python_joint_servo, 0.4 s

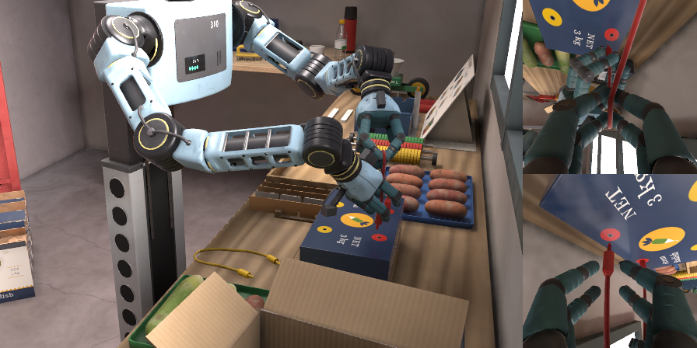R joints 48 24 -31 65 -106 72 37, 642 -126 181, 29 65 -70, -91 41 0, 24, tips 19 -20 131, 19 20 131, -19 20 131, -19 -20 131. L joints 60 0 -46 67 -128 67 76, 626 -106 267, 37 -60 -71, 85 52 1, 0, tips 19 4 130, 19 -5 131, -19 -5 130, -19 5 130. Torso joints 766. Base. Camera 973 -1091 635, -50 79 -37, 85 53 0
right.servo_j([0.845, 0.411, -0.550, 1.129, -1.849, 1.254, 0.647])
right.gripper.move(0.024)
right.move_thumb(0.019, -0.020, 0.131)
right.move_index(0.019, 0.020, 0.131)
right.move_middle(-0.019, 0.020, 0.131)
right.move_ring(-0.019, -0.020, 0.131)
left.servo_j([1.053, 0.007, -0.801, 1.161, -2.228, 1.167, 1.322])
left.gripper.move(0.000)
left.move_thumb(0.019, 0.004, 0.130)
left.move_index(0.019, -0.005, 0.131)
left.move_middle(-0.019, -0.005, 0.130)
left.move_ring(-0.019, 0.005, 0.130)
torso.move(0.766)
base.move(0.000, 0.000, 0.000)

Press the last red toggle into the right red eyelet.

right.servo_j([0.853, 0.404, -0.555, 1.113, -1.851, 1.254, 0.633])
right.move_thumb(0.018, -0.021, 0.131)
left.move_thumb(0.019, -0.022, 0.112)
left.move_index(0.019, 0.033, 0.099)
left.move_middle(-0.019, 0.032, 0.100)
left.move_ring(-0.019, -0.032, 0.100)
